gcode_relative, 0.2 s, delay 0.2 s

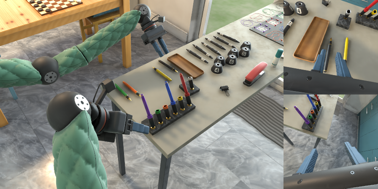R 634 -320 222, 69 -10 -71, 36 -81 46, 70. L 1083 50 68, 6 -74 -67, -100 -8 0, 26. Camera 396 -661 762, 44 56 -70, 79 -61 0

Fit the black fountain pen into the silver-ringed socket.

T1 G91 G1 X-0.1 Y-0.4 Z0.0
T2 G91 G1 X0.1 Y-1.0 Z0.0
